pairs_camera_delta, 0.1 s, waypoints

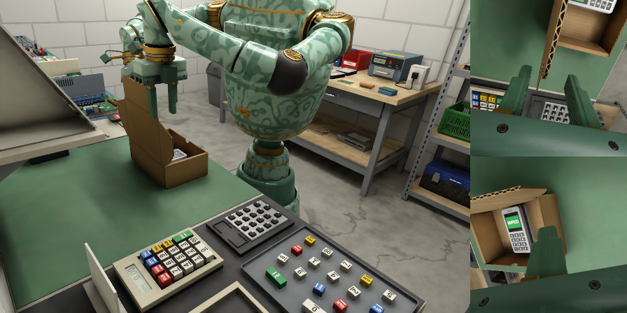R -318 -169 1014, 1 100 -1, -62 1 79, 0. L -172 -111 771, -5 87 48, 75 -28 59, 40. Base. Camera 504, 5 -88 -47

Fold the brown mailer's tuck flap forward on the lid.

R: position x=-26 y=-5 z=-2 rotation rx=-2.4 ry=+1.0 rz=-2.1 grip=+1 | L: position x=-19 y=-9 z=+15 rotation rx=-0.4 ry=-0.4 rz=+0.0 | base forward=+0 left=+0 turn_left=-0.1
